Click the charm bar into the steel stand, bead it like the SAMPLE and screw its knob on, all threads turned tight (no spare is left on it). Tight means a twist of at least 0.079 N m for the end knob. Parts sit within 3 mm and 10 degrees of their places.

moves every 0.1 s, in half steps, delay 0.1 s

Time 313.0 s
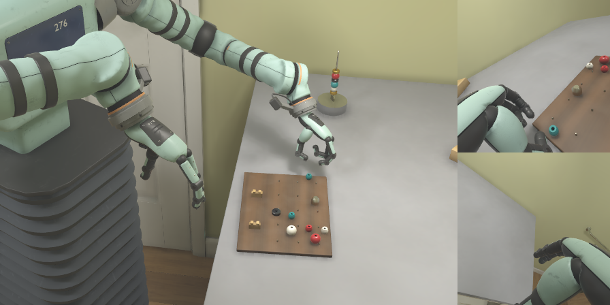C537 R482644423500600500582500443080t513490603i518589604m503590605e398596397 L553712522481591463411500545014t515479590i514442592m505463562e489672603

L491524482
L492526487
L495522493
L496514497
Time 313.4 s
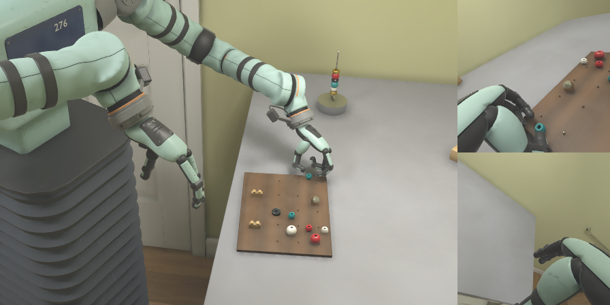C537 R482644423500600500582500443080t513490603i518589604m503590605e398596397 L551717519481590462411500545014t515479590i514442592m505463562e488675600

L498506500
hold
hold
hold
Lt500495500i501505500
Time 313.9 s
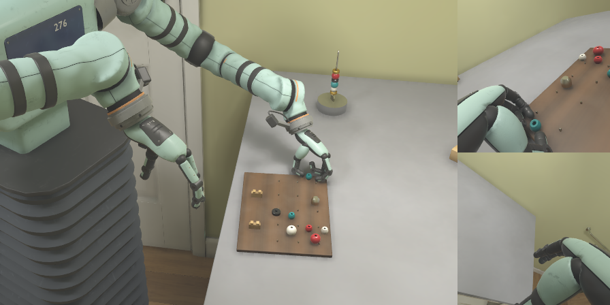C537 R482644423500600500582500443080t513490603i518589604m503590605e398596397 L551719518481590462411501545014t515479590i514442591m505463562e488676599

L498500502
hold
Li500504500
Li500504501
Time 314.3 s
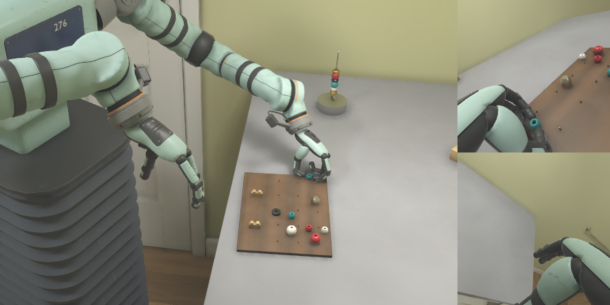C537 R481644423500600500582500443080t513490603i518589604m503590605e398596397 L551720519481590462411500545007t515475590i515447591m505463562e488676599

Lt499498501i500504501
Li500505500
Lt500500499i500501499
L498500502t500497498i501503498m500500497
hold
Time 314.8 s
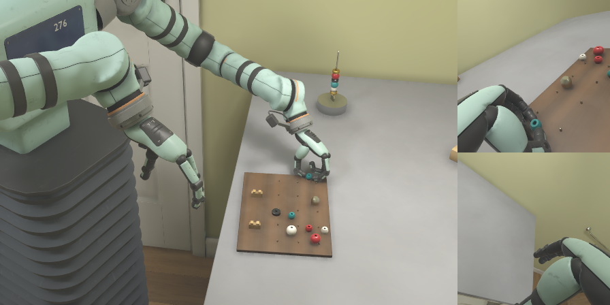C537 R482644423500600500582500443080t513490603i518589604m503590605e398596397 L551719518481590462411500545005t515474590i515450592m505463562e488676599

Lt500496499i501504499
L498496502m500500497
L498480502t500496499
L501462506m500500497e505492507
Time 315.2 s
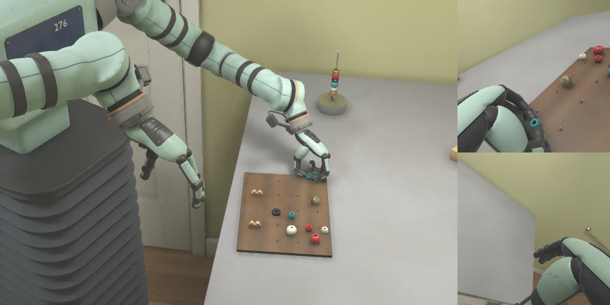C537 R482644423500600500582500443080t513490603i518589604m503590605e398596397 L551719519481590462411500545004t515474590i516451592m505463558e488676600

L508448526500498500500t500498500i500502499m500500497
L512440549500496500500m500500498
L519440570500494500500
L523446583500492500500t500497499m500500501
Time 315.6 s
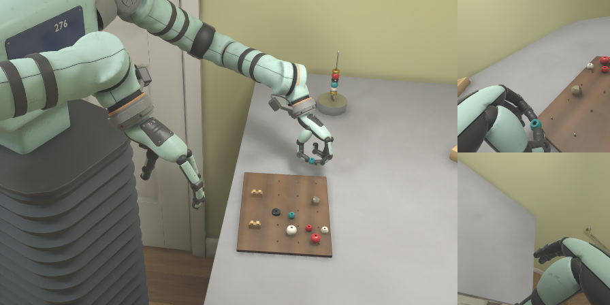C537 R482644423500600500582500443080t513490603i518589604m503590605e398596397 L553709524482591462410501543005t515474590i515450592m505463555e489671605

L524448587500490500500i500503498
L526448587500490500500t500496498m500499500
L527448585500492500500t501496498i501504498m500500499e492460537
L527448585500492500500t501495498m500500498e491462533
